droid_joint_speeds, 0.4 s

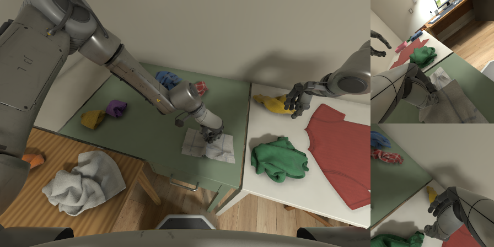R joints 93 95 -106 117 -106 48 -125, 512 -390 955, -14 2 -99, 98 -12 -15, 30, tips 15 28 134, 25 74 136, 6 74 135, -11 75 132. L joints 99 25 -128 102 7 9 73, 468 -99 827, 0 0 -100, 26 96 0, 0, tips 17 -41 135, 24 -56 136, 9 -54 137, -11 -52 131. Torso joints 705. Base. Head 0 53. Camera 129 -3 1394, 59 0 -80, 0 -100 0

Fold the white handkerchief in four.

[0.00, 0.00, 0.00, 0.00, 0.00, 0.00, 0.00, 0.71, 0.000, 0.000, 0.000, 0.000, 0.000, 0.000, 0.000, 0.000, 0.000, 0.000, 0.000, 0.000, 0.28, 0.00, 0.03, 0.12, 0.09, 0.05, 0.14, 1.00, 0.001, -0.002, -0.001, 0.000, 0.000, 0.000, 0.000, 0.000, 0.000, 0.000, 0.000, 0.000, 0.000, 0.000, 0.000, 0.000, 0.00, 0.00]
